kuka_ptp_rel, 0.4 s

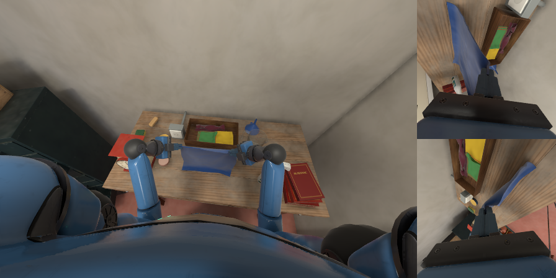R joints -4 -4 135 32 -100 -109, 436 -69 284, 37 56 -74, -65 -41 -64, 4. L joints 19 -8 138 38 -101 -92, 436 198 288, 53 -45 -72, 84 13 53, 3. Torso joints 832. Base. Camera 101 8 885, 55 7 -83, 12 -99 0

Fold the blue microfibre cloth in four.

R: PTP_REL {A1 -1.44, A2 0.66, A3 -1.57, A4 -2.99, A5 1.03, A6 -1.66}
R: GRIP(4.8)
L: PTP_REL {A1 -3.04, A2 0.37, A3 -0.88, A4 -4.96, A5 1.71, A6 0.21}
L: GRIP(3.5)
